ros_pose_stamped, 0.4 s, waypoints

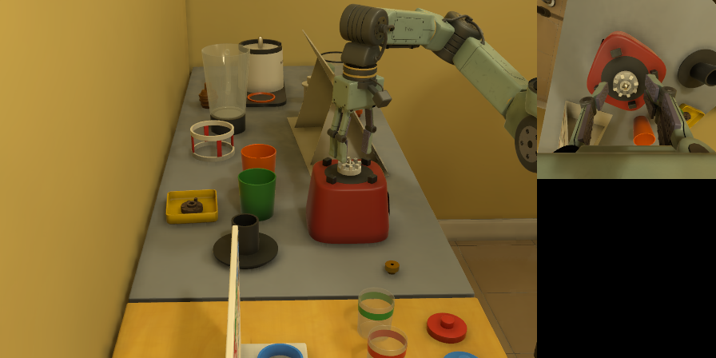R 601 -6 179, 3 0 -100, 76 65 2, 58. Base. Camera 563 1190 700, 15 -88 -45, -99 -17 0
pose: {position: {x: 0.6015, y: -0.0061, z: 0.1793}, orientation: {x: 0.419, y: 0.908, z: 0.007, w: 0.012}}
gripper: {position: 0.0578}
base: {forward: 0.0000, left: 0.0000, turn_left: 0.000}

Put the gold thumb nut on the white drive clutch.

pose: {position: {x: 0.5432, y: 0.0954, z: 0.1993}, orientation: {x: 0.303, y: 0.944, z: 0.071, w: 0.108}}
gripper: {position: 0.0459}
base: {forward: -0.0005, left: -0.0003, turn_left: 0.000}
